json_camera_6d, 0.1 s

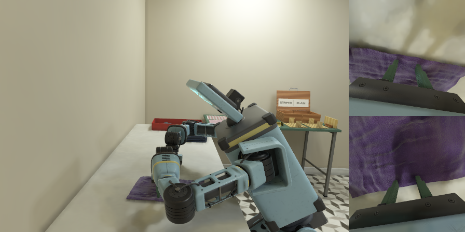R -18 327 1344, -4 100 3, -99 -4 11, 46. L -44 363 1146, 0 94 33, -99 -4 11, 46. Base. Camera 597, 3 -98 -19
{"right": {"position": [-0.018, 0.327, 1.344], "rotation": [-0.108, 0.025, -0.994, -0.993, -0.039, 0.107], "gripper": 0.046}, "left": {"position": [-0.044, 0.363, 1.146], "rotation": [-0.116, 0.331, -0.936, -0.993, -0.042, 0.109], "gripper": 0.046}, "base": [0.000, 0.000, 0.000]}

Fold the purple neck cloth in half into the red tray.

{"right": {"position": [-0.018, 0.332, 1.344], "rotation": [-0.108, 0.025, -0.994, -0.993, -0.040, 0.107], "gripper": 0.046}, "left": {"position": [-0.044, 0.368, 1.147], "rotation": [-0.117, 0.332, -0.936, -0.993, -0.042, 0.109], "gripper": 0.046}, "base": [0.000, 0.000, 0.000]}
